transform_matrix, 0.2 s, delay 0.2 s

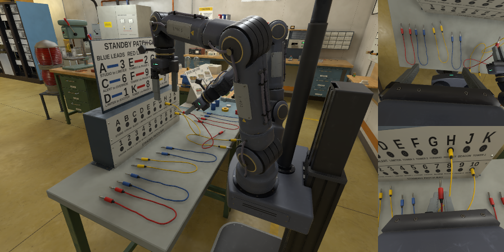R 454 -98 156, 74 4 -67, 5 -100 0, 13. L 411 173 333, 0 0 -100, 0 -100 0, 110. Base. Camera 19 797 544, 39 -81 -43, -90 -44 1
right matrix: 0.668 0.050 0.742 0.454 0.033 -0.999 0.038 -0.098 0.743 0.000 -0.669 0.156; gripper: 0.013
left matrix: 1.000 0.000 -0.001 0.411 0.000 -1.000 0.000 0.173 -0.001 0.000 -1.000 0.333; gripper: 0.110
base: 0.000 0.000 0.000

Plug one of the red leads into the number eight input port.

right matrix: 0.673 0.006 0.740 0.516 -0.001 -1.000 0.009 -0.103 0.740 -0.007 -0.673 0.102; gripper: 0.000
